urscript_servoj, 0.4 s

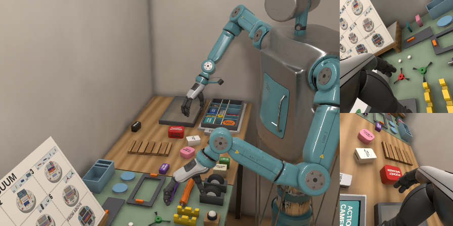R joints 32 102 -78 113 129 -4 -55, 306 -454 862, 0 0 -100, 91 42 0, 79, tips 15 0 124, 24 94 125, 7 94 125. L joints 27 25 -20 107 17 -84 25, 524 239 907, 0 0 -100, -100 0 0, 96, tips 15 12 123, 21 -106 124, 4 -106 125. Torso joints 345. Base. Camera 758 1203 1668, -18 -89 -43, -98 21 -3
servoj([0.5629, 1.7724, -1.3642, 1.9809, 2.2445, -0.0689, -0.9686]) # right
rq_move(46) # right
set_thumb([0.015, 0.000, 0.124]) # right
set_index([0.024, 0.094, 0.125]) # right
set_middle([0.007, 0.094, 0.125]) # right
servoj([0.4759, 0.4385, -0.3411, 1.8703, 0.3035, -1.4590, 0.4302]) # left
rq_move(0) # left
set_thumb([0.015, 0.012, 0.123]) # left
set_index([0.021, -0.106, 0.124]) # left
set_middle([0.004, -0.106, 0.125]) # left
set_torso([0.345])
set_base([0.000, 0.000, 0.0000])

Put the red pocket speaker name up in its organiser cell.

servoj([0.6537, 1.5397, -1.1806, 1.7795, 2.1107, -0.5227, -1.1352]) # right
rq_move(45) # right
